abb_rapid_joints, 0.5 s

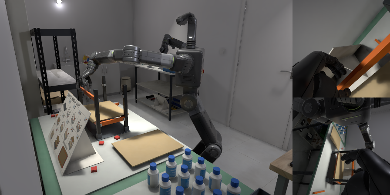R joints 68 94 -45 100 -29 96 66, 301 -372 410, 44 42 -79, -59 80 10, 96, tips 16 -12 123, 24 106 124, 6 106 125, -10 40 66, -21 39 60. L joints 106 41 -115 68 -113 88 -109, 574 435 266, -25 19 -95, -63 -77 2, 29, tips 15 -25 125, 24 -69 126, 7 -69 125, -10 -40 65, -21 -39 60. Torso joints 389. Base. Camera -165 1444 598, 30 -90 -30, -95 -32 0
T_ROB_R: MoveAbsJ [68.4,94.0,-45.0,100.5,-29.3,96.4,65.9], vmax, fine, tool0;
T_ROB_R: g_MoveTo 96.0;
T_ROB_R: Set_thumb [15.6,-12.0,123.0];
T_ROB_R: Set_index [23.9,105.9,124.0];
T_ROB_R: Set_middle [5.8,106.0,125.4];
T_ROB_R: Set_ring [-9.9,40.1,66.3];
T_ROB_R: Set_little [-21.1,38.6,59.8];
T_ROB_L: MoveAbsJ [106.1,41.2,-114.5,67.5,-113.0,88.0,-109.5], vmax, fine, tool0;
T_ROB_L: g_MoveTo 29.4;
T_ROB_L: Set_thumb [14.8,-24.5,124.7];
T_ROB_L: Set_index [23.7,-69.1,125.8];
T_ROB_L: Set_middle [6.6,-68.7,125.2];
T_ROB_L: Set_ring [-9.8,-39.8,65.4];
T_ROB_L: Set_little [-21.3,-38.9,59.5];
Set_torso [388.5];
Set_base [0.0,0.0,0.0];

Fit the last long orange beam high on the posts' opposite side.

T_ROB_R: MoveAbsJ [68.4,94.1,-45.0,100.6,-29.2,96.4,66.0], vmax, fine, tool0;
T_ROB_R: Set_thumb [15.5,-11.6,123.5];
T_ROB_R: Set_index [24.0,105.9,124.0];
T_ROB_R: Set_middle [5.9,106.0,125.4];
T_ROB_R: Set_ring [-9.8,40.7,66.1];
T_ROB_R: Set_little [-20.8,38.6,59.9];
T_ROB_L: MoveAbsJ [110.9,44.4,-111.0,69.8,-108.6,89.7,-115.5], vmax, fine, tool0;
T_ROB_L: Set_thumb [14.8,-24.4,124.7];
T_ROB_L: Set_index [23.7,-68.6,125.8];
T_ROB_L: Set_middle [6.6,-68.8,125.2];
T_ROB_L: Set_ring [-9.7,-39.9,65.6];
T_ROB_L: Set_little [-21.0,-39.0,59.5];
Set_base [0.0,0.1,0.0];
